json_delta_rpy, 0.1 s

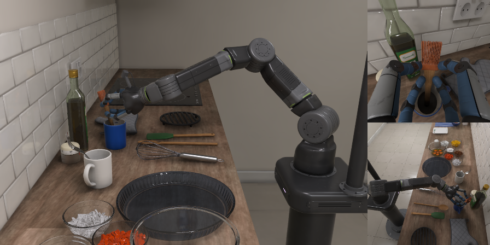R 768 -48 144, 87 -32 -39, -50 -57 -65, 34, tips 0 -29 146, 33 4 146, 1 21 146, -20 -1 146. Camera 516 1296 563, -1 -94 -33, -100 1 1

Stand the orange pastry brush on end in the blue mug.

{"arm": {"position": {"x": 0.0, "y": 0.0, "z": 1.1}, "thumb": {"thumb_x": 0.0, "thumb_y": -2.1, "thumb_z": 0.1}, "index": {"index_x": 2.1, "index_y": -0.5, "index_z": 0.0}, "middle": {"middle_x": -0.1, "middle_y": 2.2, "middle_z": 0.1}, "ring": {"ring_x": -2.1, "ring_y": -0.1, "ring_z": 0.2}}}
